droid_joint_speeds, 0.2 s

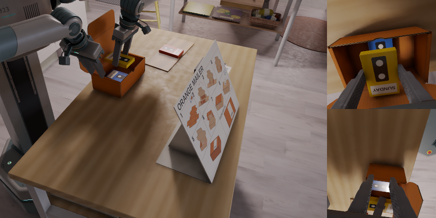R joints 103 26 -92 115 -71 63 -17, 472 52 164, -11 42 -90, -97 -25 0, 34. L joints 95 53 -87 129 -70 93 -88, 406 232 110, -24 -6 -97, 25 -97 -1, 68. Torso joints 659. Base. Camera 1172 -490 768, -44 60 -67, 78 63 6

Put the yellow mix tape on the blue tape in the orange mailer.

[0.00, 0.00, 0.00, 0.00, 0.00, 0.00, 0.00, 0.73, -0.01, 0.00, 0.00, -0.01, 0.00, 0.00, 0.00, 0.61, 0.000, 0.000, 0.000, 0.00]
